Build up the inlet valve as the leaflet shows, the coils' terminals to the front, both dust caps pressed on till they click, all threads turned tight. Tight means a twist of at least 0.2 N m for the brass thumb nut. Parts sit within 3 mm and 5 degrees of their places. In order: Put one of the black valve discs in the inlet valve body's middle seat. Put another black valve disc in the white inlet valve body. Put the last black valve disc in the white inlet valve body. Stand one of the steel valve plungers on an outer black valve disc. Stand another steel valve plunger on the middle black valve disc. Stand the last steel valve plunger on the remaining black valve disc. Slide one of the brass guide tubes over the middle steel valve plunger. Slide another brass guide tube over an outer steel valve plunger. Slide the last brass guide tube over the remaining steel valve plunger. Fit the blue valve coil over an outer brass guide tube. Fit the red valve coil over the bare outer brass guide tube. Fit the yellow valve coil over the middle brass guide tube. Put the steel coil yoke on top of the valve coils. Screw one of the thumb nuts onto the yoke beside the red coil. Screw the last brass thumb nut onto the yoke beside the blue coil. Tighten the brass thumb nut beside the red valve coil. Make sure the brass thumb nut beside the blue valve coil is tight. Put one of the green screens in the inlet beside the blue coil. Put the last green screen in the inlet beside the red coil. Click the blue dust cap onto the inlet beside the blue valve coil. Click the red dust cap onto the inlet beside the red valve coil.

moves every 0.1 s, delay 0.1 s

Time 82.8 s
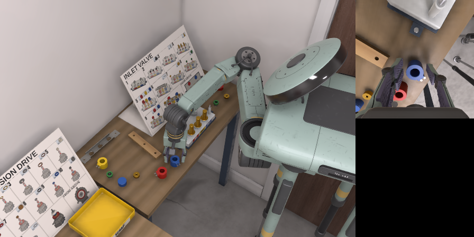C548 R502845506500600500599500483052e569773566

hold
hold
hold
hold
hold
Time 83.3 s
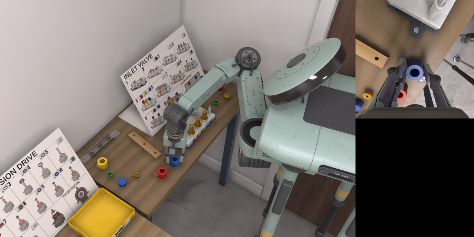C548 R502845506500600499599500483036e569773566

hold
hold
R500491500
R501480501
R502465505500499500500
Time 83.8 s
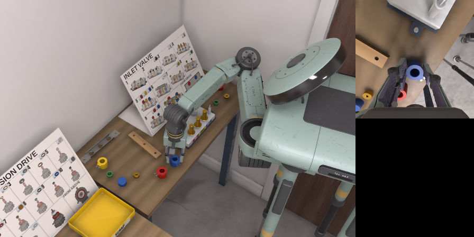C548 R502844506500600499599500483036e569773566

R505457510500498500500
R511456520500496500500
R517462530500494499500
R523474541500491499500
R526486547501490499500
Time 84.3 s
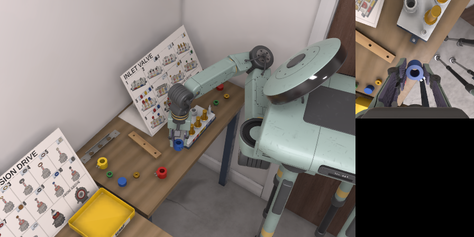C548 R507825514499600499599500489036e582770565

R528494551501489499500e549523497
R528498551501489499500e549511489
R528499551500489499500e550499482
R528499551501489500500e544496479
R527499549501490500500e538494479
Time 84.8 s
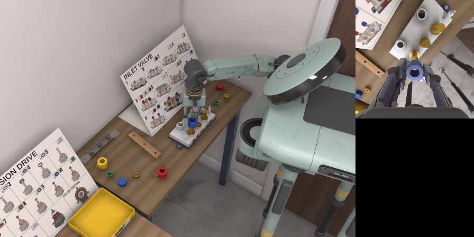C548 R520821538500600499600500508036e606778561

R526500545501490499500e530495482
R520501535501492499500e520499488
R513504524501495500500
R507507513
R503507506
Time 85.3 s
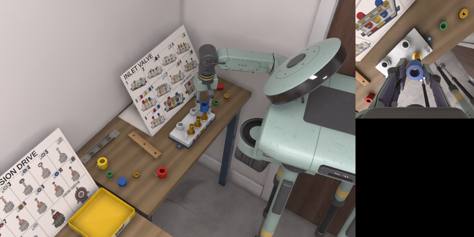C548 R532821558500600499597500522036e620778553

R500505501
R500503500
R500502500500499500500
hold
hold
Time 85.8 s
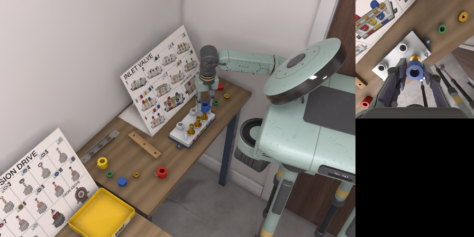C548 R532823560500600500597500523036e621779553

hold
R500500500500501500500
R501502499
R502504499
R501505499
R500505500
